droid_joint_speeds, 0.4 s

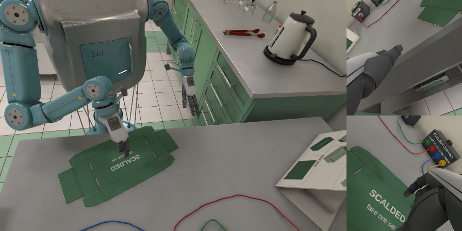R joints 37 21 -47 123 11 -105 52, 441 -97 78, -4 0 -100, 100 0 -4, 56, tips 15 -4 124, 16 91 125, 6 44 75. L joints -12 41 0 142 27 -84 25, 331 282 37, -11 2 -99, -99 11 11, 30, tips 56 -104 75, 27 -143 96, 4 -153 102. Torso joints 308. Base. Camera 824 -227 695, -50 46 -74, 55 82 14

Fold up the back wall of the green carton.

[0.32, -0.03, 0.26, -0.81, 0.37, 0.32, -0.39, 0.67, 0.000, 0.039, -0.044, 0.000, -0.021, -0.034, 0.000, 0.000, 0.000, 0.59, -0.03, -0.55, -0.18, 0.11, -0.11, -0.33, 0.69, 0.000, 0.000, 0.000, 0.000, 0.000, 0.000, 0.000, 0.000, 0.000, 0.000, 0.000, 0.000, 0.000]
